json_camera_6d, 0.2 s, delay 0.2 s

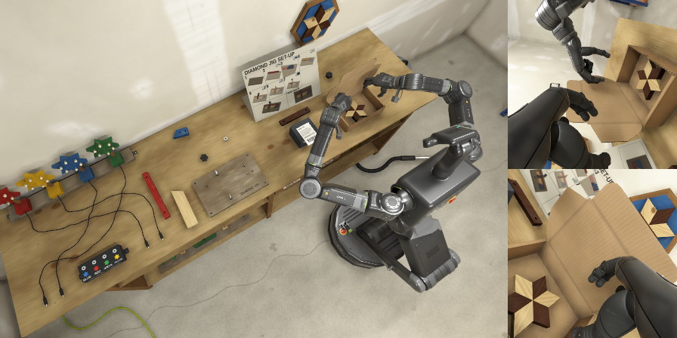R 608 -402 1479, -3 17 99, -82 -57 7, 70, tips 15 4 125, 23 88 126, 6 89 126, -10 40 66, -22 39 59. L 387 -308 1363, -13 -34 93, -90 43 3, 56, tips 15 -11 124, 24 -81 125, 6 -83 125, -10 -40 66, -22 -39 60. Base. Camera 1409, -3 -37 -93
{"right": {"position": [0.608, -0.402, 1.479], "rotation": [-0.577, 0.802, -0.152, -0.816, -0.573, 0.073], "gripper": 0.070, "thumb": [0.015, 0.004, 0.125], "index": [0.023, 0.088, 0.126], "middle": [0.006, 0.089, 0.126], "ring": [-0.010, 0.040, 0.066], "little": [-0.022, 0.039, 0.059]}, "left": {"position": [0.387, -0.308, 1.363], "rotation": [0.410, 0.836, 0.365, -0.902, 0.430, 0.029], "gripper": 0.056, "thumb": [0.015, -0.011, 0.124], "index": [0.024, -0.081, 0.125], "middle": [0.006, -0.083, 0.125], "ring": [-0.010, -0.040, 0.066], "little": [-0.022, -0.039, 0.060]}, "base": [0.000, 0.000, 0.000]}

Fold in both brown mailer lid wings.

{"right": {"position": [0.638, -0.457, 1.457], "rotation": [-0.151, 0.989, -0.001, -0.971, -0.148, -0.190], "gripper": 0.054, "thumb": [0.015, 0.013, 0.125], "index": [0.023, 0.080, 0.126], "middle": [0.006, 0.080, 0.126], "ring": [-0.010, 0.040, 0.067], "little": [-0.021, 0.039, 0.059]}, "left": {"position": [0.390, -0.327, 1.370], "rotation": [0.241, 0.879, 0.412, -0.968, 0.249, 0.036], "gripper": 0.052, "thumb": [0.015, -0.013, 0.124], "index": [0.024, -0.081, 0.125], "middle": [0.006, -0.081, 0.125], "ring": [-0.010, -0.041, 0.066], "little": [-0.021, -0.039, 0.060]}, "base": [0.000, 0.000, 0.000]}
